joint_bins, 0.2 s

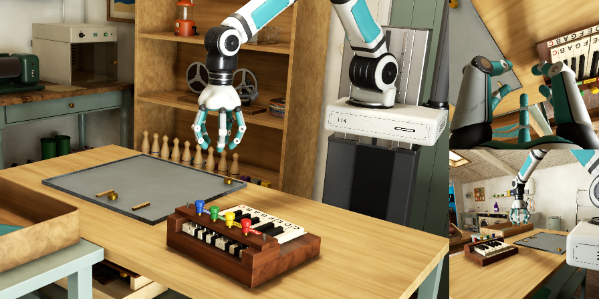R joints 27 31 93 0 56 -28, 573 -257 1006, 0 0 -100, 100 3 0, 63, tips 0 -46 147, 33 -11 147, 22 31 147, -20 28 147, -33 -11 147. Torso joints 703. Base. Camera 1770 367 1358, -86 -43 -26, -46 89 5

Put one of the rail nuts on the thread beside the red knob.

136 117 145 128 122 110 73 128 133 128 126 129 128 126 126 128 129 127 128 131 129 128 128 128 128 128
